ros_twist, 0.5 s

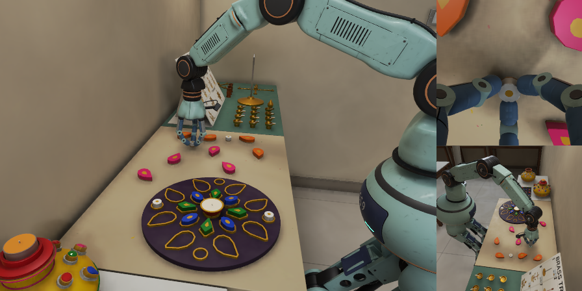R 536 -299 789, 0 0 -100, 1 100 0, 17, tips 0 -17 146, 15 8 146, -14 8 146. Base. Camera 350 611 1209, 10 -90 -43, -99 -12 3

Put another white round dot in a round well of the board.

twist: {linear: {x: -0.037, y: 0.153, z: 0.085}, angular: {x: 0.00, y: 0.00, z: 0.00}}
gripper: {position: 0.002}
thumb: {thumb_x: 0.000, thumb_y: 0.006, thumb_z: -0.002}
index: {index_x: -0.007, index_y: -0.004, index_z: -0.004}
middle: {middle_x: 0.006, middle_y: -0.002, middle_z: -0.004}
cmd_vel: {linear: {x: 0.000, y: 0.000}, angular: {z: 0.000}}
